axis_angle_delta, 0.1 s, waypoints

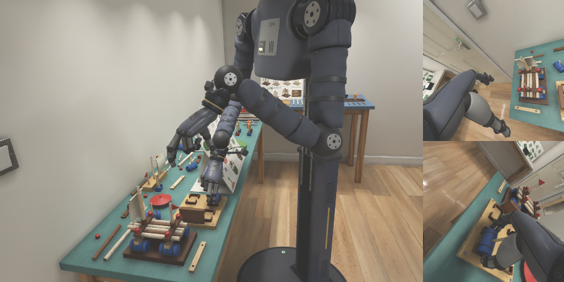R 341 -40 47, 14 -10 -99, 56 83 0, 61, tips 15 8 124, 24 85 126, 7 85 126, -10 41 62, -22 41 55. L 466 204 328, 0 0 -100, -100 0 0, 96, tips 15 12 123, 24 -105 124, 6 -106 125, -10 -40 66, -22 -39 60. Base. Camera 637 893 620, -29 -90 -33, -94 33 -7

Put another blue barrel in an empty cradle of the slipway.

right position: 0.0 0.0 0.0; gripper: 6.2; thumb: 0.0 0.0 0.0; index: 0.0 0.0 0.0; middle: 0.0 0.0 0.0; ring: 0.0 0.0 0.1; little: 0.1 -0.2 0.3
left position: 0.0 0.1 0.0; thumb: 0.0 0.0 0.0; index: 0.0 0.0 0.0; middle: 0.0 0.0 0.0; ring: 0.0 0.0 0.1; little: 0.0 0.0 0.0
base: 0.0 0.0 0.0
